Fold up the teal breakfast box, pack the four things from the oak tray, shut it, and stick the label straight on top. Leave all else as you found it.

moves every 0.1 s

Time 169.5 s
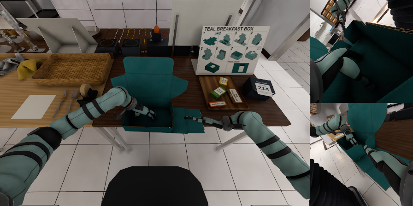C555 R547626295430550449448513584026t547588562i522622580m504629586e615599231 L484639321504600500400504505081t513511603i518411604m503410605e404597278 E500547

R511492502511508506500
R506495500516505504500 Lm500504502
R503497500518503503500 Lt502491503
R502498501518503502500
R502498501518503502500
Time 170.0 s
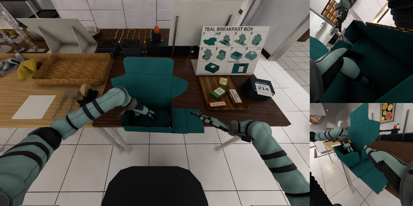C555 R550625296423558473456483588026t547588562i522622580m504629586e609605218 L484639321504600500400504505081t513511603i518411604m503410605e404597278 E500547

R502499500519503502500 Lt502491502
R502499500519503503500
R502499500518503503500
R502499500518503502500
R502499500518503502500e474514489
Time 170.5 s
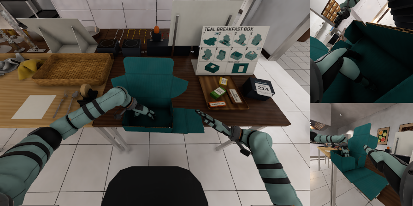C555 R551624297420559499462451578026t547588562i522622580m504629586e597612210 L484639321504600500400504505081t513511603i518411604m503410605e404597278 E500547

R502499500518503503500
R502499501519503503500
R503499501519503502500
R503499500518504502500 Lt502490502
R502499500518504502500
